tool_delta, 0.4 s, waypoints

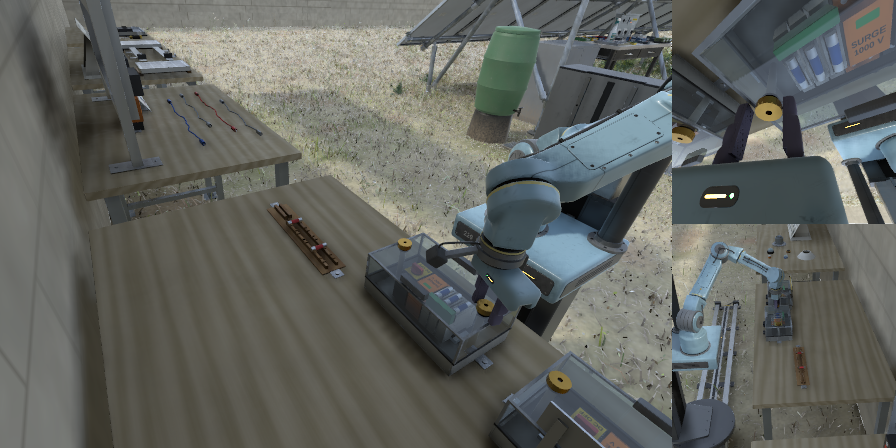R 257 415 421, 0 100 1, -23 -1 97, 36. Base. Camera 524, 3 56 83, 100 -5 0

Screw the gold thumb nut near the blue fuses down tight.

R511501498500500424500 B500500500
